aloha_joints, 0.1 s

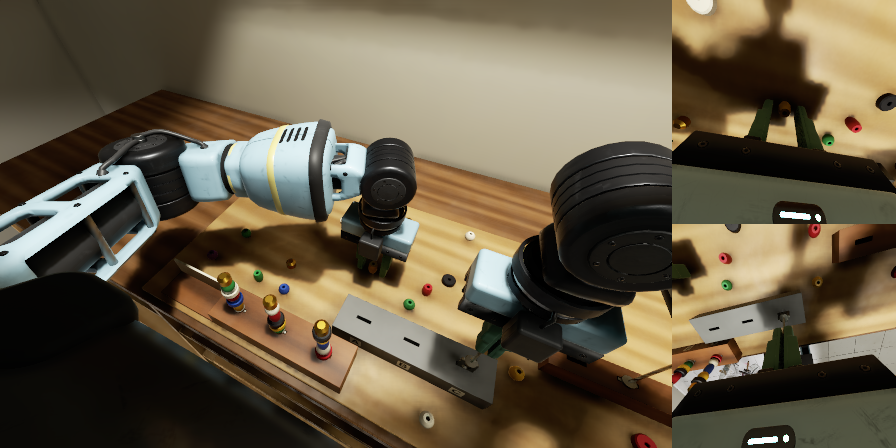R joints 118 26 -80 120 93 -98 95, 389 -68 931, -1 0 -100, -1 -100 0, 3. L joints 106 29 -82 101 78 -93 70, 500 110 829, 1 0 -100, 0 -100 0, 32. Torso joints 368. Base. Camera 199 35 1268, 61 30 -74, 45 -90 0
[1.843, 0.510, -1.436, 1.759, 1.354, -1.623, 1.228, 0.29, 2.056, 0.459, -1.401, 2.100, 1.629, -1.719, 1.650, 0.02, 0.368, 0.000, 0.000, 0.000]

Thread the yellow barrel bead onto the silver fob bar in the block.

[1.837, 0.510, -1.439, 1.756, 1.347, -1.617, 1.227, 0.29, 2.056, 0.459, -1.401, 2.100, 1.629, -1.719, 1.650, 0.00, 0.368, 0.000, 0.000, 0.001]
